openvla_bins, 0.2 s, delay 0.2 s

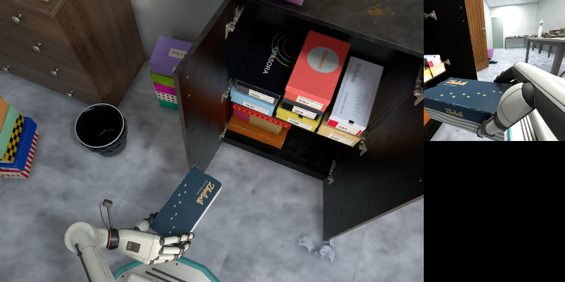R -135 291 1239, 53 -13 84, 80 41 -44, 123, tips 21 -7 177, 30 141 179, 5 134 179, -18 132 173, -39 137 151. Base. Camera 1871, 0 -38 -92

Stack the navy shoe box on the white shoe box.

128 128 128 128 128 128 204 129 127 128 128 128 128 128 128 128 128 125 128 128 128 128 146 106 111
